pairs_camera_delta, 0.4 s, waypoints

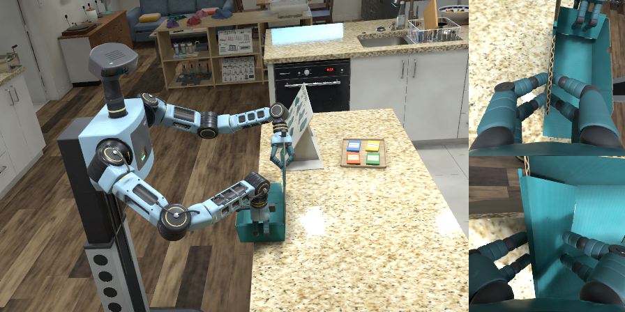R 100 261 1656, 12 76 64, 5 -65 76, 42, tips 19 -30 115, 19 28 115, -19 27 115, -19 -30 116. L 193 39 1815, 6 98 -21, -100 5 -3, 0, tips 19 9 127, 19 -4 125, -19 -6 126, -19 6 126. Base. Camera 1969, -10 -88 -46

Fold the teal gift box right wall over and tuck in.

R: position x=-3 y=-16 z=-4 rotation rx=+10.8 ry=-1.3 rz=-1.2 grip=+8 thumb thumb_x=+0 thumb_y=-5 thumb_z=+4 index index_x=+0 index_y=+5 index_z=+4 middle middle_x=+0 middle_y=+6 middle_z=+4 ring ring_x=+0 ring_y=-4 ring_z=+4 | L: position x=+0 y=+1 z=+0 rotation rx=+0.2 ry=-0.1 rz=+0.0 thumb thumb_x=+0 thumb_y=-14 thumb_z=-7 index index_x=+0 index_y=+23 index_z=-16 middle middle_x=+0 middle_y=+26 middle_z=-18 ring ring_x=+0 ring_y=-26 ring_z=-19 | base forward=+0 left=+0 turn_left=+0.0
